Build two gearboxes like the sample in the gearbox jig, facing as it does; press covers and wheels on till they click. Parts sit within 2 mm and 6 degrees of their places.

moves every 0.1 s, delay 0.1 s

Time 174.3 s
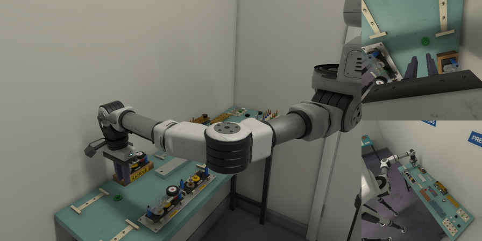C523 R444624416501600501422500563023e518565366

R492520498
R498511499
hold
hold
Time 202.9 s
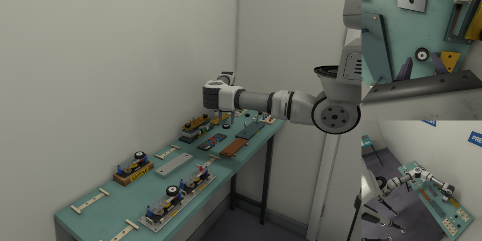C523 R552631546500600500405500532049e526566459

hold
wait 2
R499505500
R499510500
R499513500
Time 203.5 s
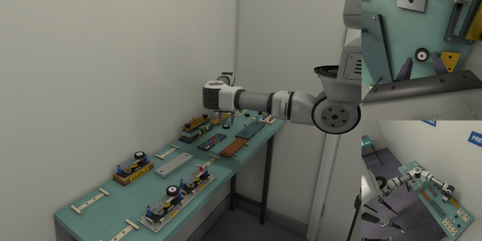C523 R552633546500600500405500532049e526567459

R500512500
R500507500
hold
hold
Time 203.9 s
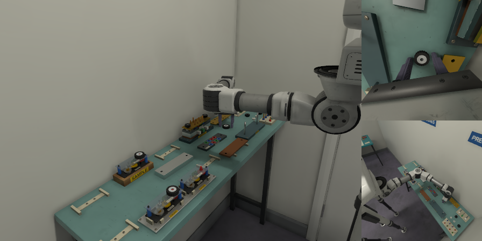C523 R551636546500600500405500533049e526568459

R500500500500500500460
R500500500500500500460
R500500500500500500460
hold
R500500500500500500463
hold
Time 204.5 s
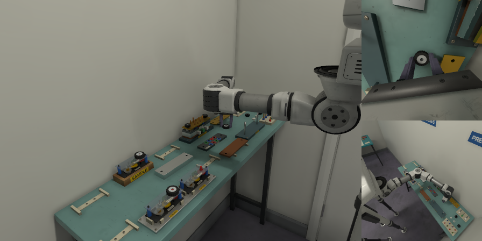C523 R551636546500600500405500533036e526568459

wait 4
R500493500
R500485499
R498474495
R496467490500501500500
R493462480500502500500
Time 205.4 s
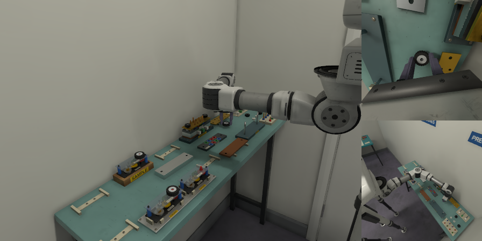C523 R551629545500600500405500533037e525563457

R489462471500503500500
R486467462500503500500e480488464
R485474457500504500500e480490459
R484480454499504500500e481492455
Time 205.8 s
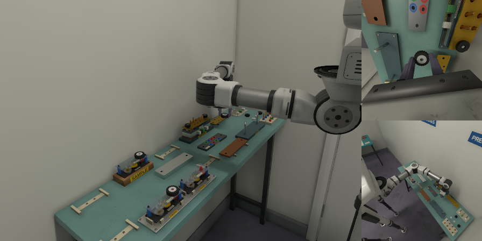C523 R546614532500600501407500537036e517557443

R483484452499504500500
R482489451499505500500
R482491450499505500500
R482494450499504500500
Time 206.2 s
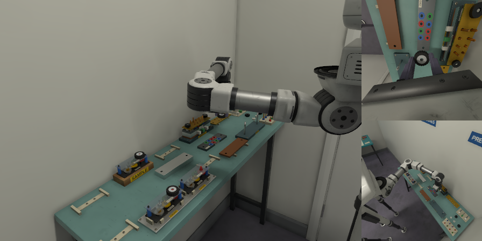C523 R539608512500600500410499543036e511554423

R482495450499504500500
R482497450500505500500
R482498449500505500500
R482499449499504499500
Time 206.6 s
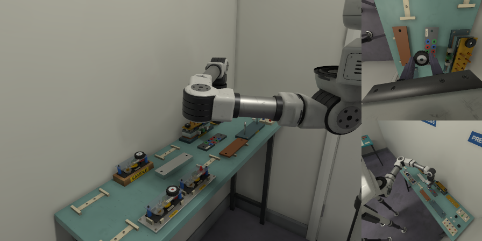C523 R532606491499600501413499549036e509554400

R482499450499504499500
R482500450499504500500
R482501450499505500500e514507447
R482500450500505500500e517509449
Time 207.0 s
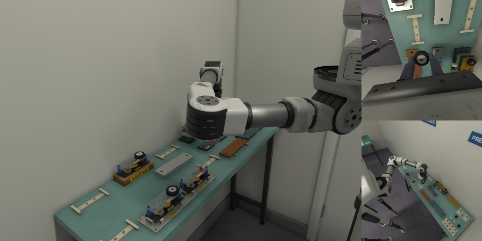C523 R524605470500600500416500554036e514556377

R483500450500504500500e521508449
R483500450499504501500e523505453
R483502450499504500500
R483500455499504500500
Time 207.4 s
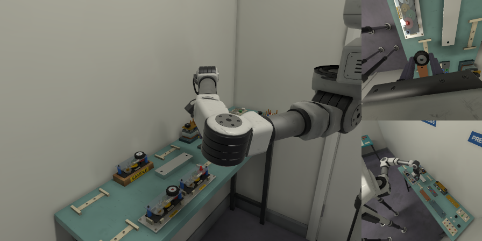C523 R517605449500600500420500559036e523560357

R486503461500503500500
R491505474500502500500
R495507485499501500500
R498505494499501500500
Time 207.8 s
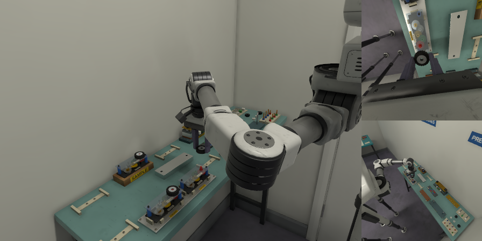C523 R512607435500600501422500563036e531562347

R499502498
hold
hold
R500508501
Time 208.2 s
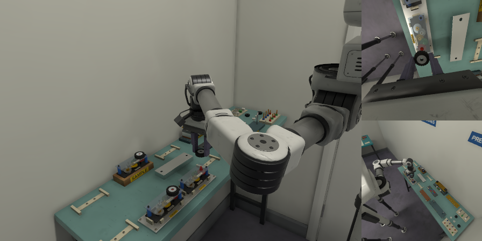C523 R511608434500600500422500563036e531562346

R499516501
R499520501
R500518500
R500515500
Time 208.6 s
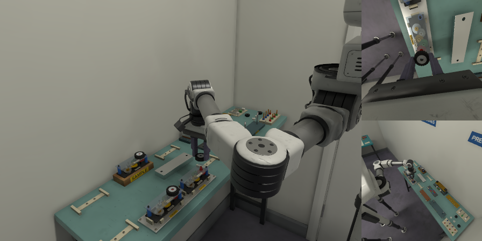C523 R511614434500600500422500563036e531565346

R500513500
R500510500
R500508500
R500506500
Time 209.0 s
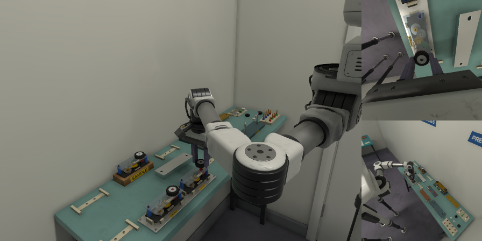C523 R511619434500600500422500563036e532568346

R500505500
R500504500
R500503500
R500502500
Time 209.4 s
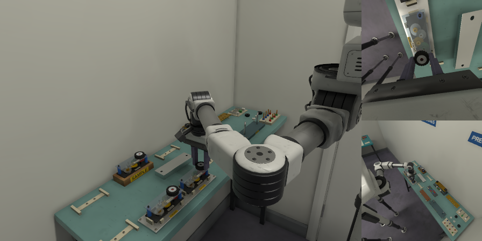C523 R511621434500600500422500563036e532568346

hold
hold
hold
R500503500
R500507500
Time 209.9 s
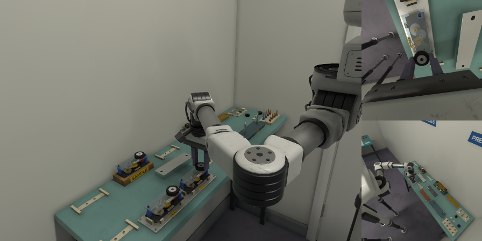C523 R511622434500600500422500563036e532569346

R500509500
R500510500
R500513500
R499514500
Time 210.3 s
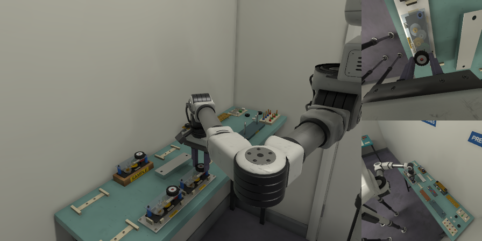C523 R511623434500600500422500563036e532569346

hold
hold
R500508500
R500504500
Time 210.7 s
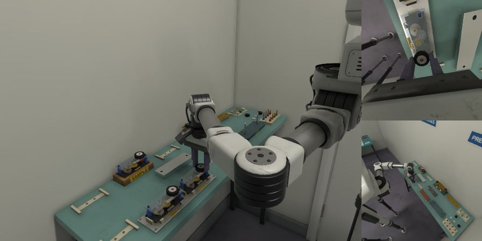C523 R511623434500600500423500563036e532569346

R500500500
R500497500
hold
hold
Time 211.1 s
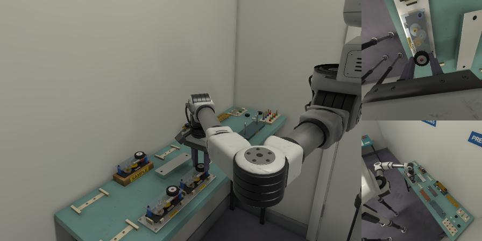C523 R511622434500600500422500563036e532568346

hold
hold
R500501500
R500502500500500500510
R500502500
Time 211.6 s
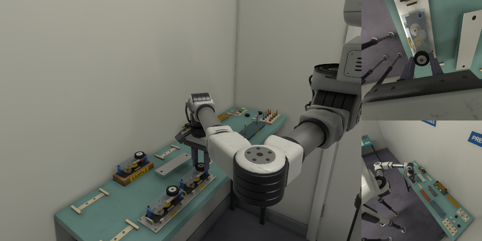C523 R511623434500600500422500563036e532569346

hold
hold
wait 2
R500495500
R500488500
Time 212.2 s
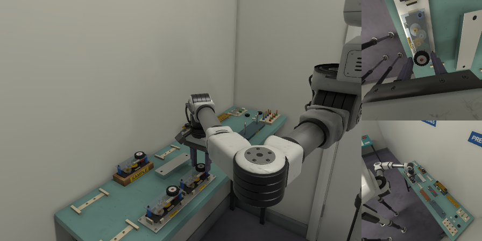C523 R511623434500600500422500563046e532568346

R500478500e498493502
R501470500500500500524
R504462499
R508458498
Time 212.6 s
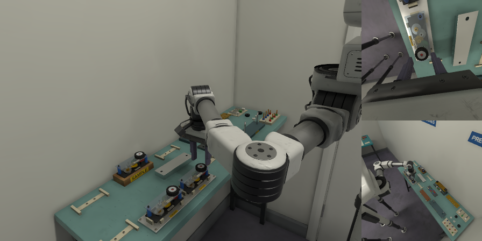C523 R512613434500600500422500563046e531563346

R512462496e506461495
R514470495e509463493
R513479496e507479495
R510488498
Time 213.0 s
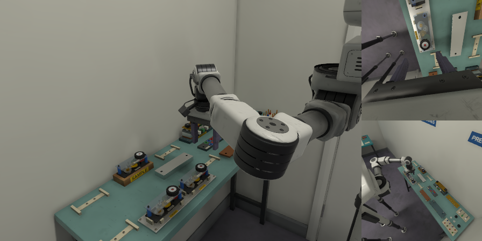C523 R517598432500600500422500563070e534551344

R505494498
hold
R500500500
hold
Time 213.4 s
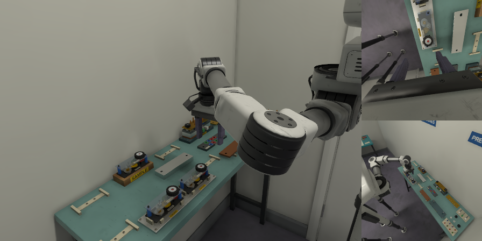C523 R519595431500600500422500563070e535550344

hold
hold
hold
hold
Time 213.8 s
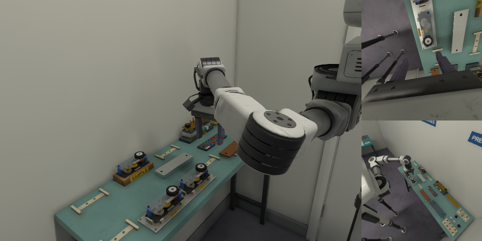C523 R518595432500600500422500563070e534550344

hold
hold
hold
hold
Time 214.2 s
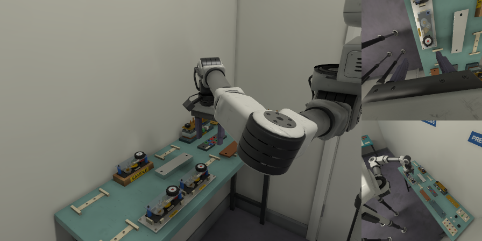C523 R518595432500600500422500563070e534550344

hold
hold
hold
hold
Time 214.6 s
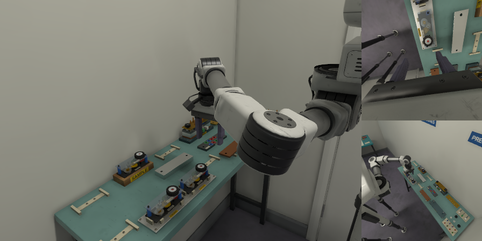C523 R518595432500600500422500563070e534550344

done
